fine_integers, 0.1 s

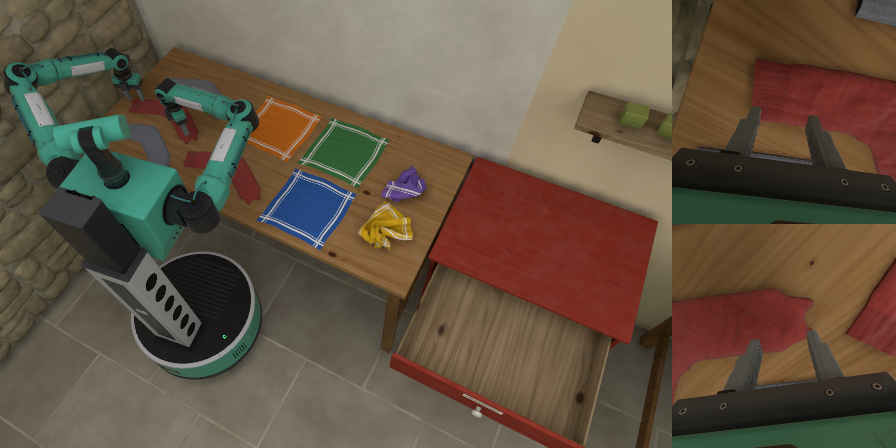R 542 145 856, 0 0 -100, -66 -75 0, 50. L 631 432 862, 0 0 -100, 22 -98 0, 50. Base. Camera -563 -985 2385, 48 20 -85, 33 -94 -4
54204,14524,85647,29411,-11026,-37,5000,63087,43202,86246,31214,3432,-61,5000,0,0,0

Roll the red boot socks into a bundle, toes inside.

54342,14817,84336,29411,-11019,-47,5000,63402,43265,84892,31217,3429,-65,5000,-15,4,3
